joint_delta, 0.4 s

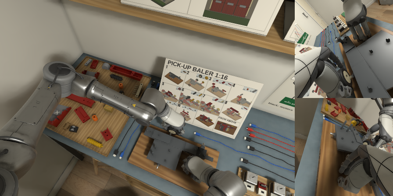R joints 33 45 -56 124 53 -61 -1, 487 -83 35, 0 -2 -100, 29 96 -2, 11, tips 16 36 132, 24 60 132, 6 65 133, -11 71 131. L joints 63 51 -82 109 67 -36 2, 594 78 62, 4 1 -100, -30 95 0, 32, tips 13 -17 134, 17 -81 136, 7 -49 68, -11 -46 61. Torso joints 806. Base. Camera 275 -41 852, 42 35 -84, 61 -79 -2

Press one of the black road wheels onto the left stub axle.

R486494495483494524484505t499500501i501507502m500504502r500500500 L500500497494510504484485t504456486i506546481m500500500r500500500 T499 B500500500
